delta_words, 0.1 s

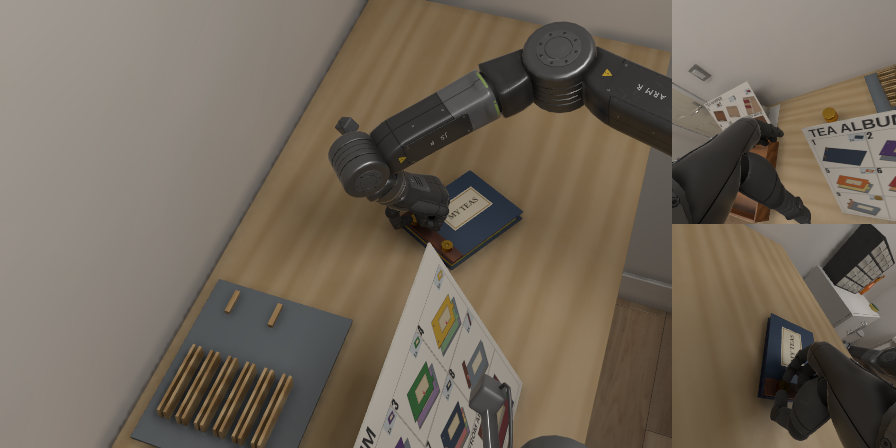R 103 1095 888, 0 100 0, 94 0 34, 4, tips 19 33 106, 18 60 108, 7 44 63, -10 41 57, -21 41 51. L 31 798 240, 0 100 0, 99 0 13, 96, tips 15 12 123, 21 -106 124, 4 -106 125, -13 -107 122, -28 -104 102. Base. Camera 1116, -2 78 63, 100 2 0

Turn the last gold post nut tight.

R left 2 down 1 cw 25 close 4t500516492i503484491m500501500r499501499l500500500 L right 0 B500500500
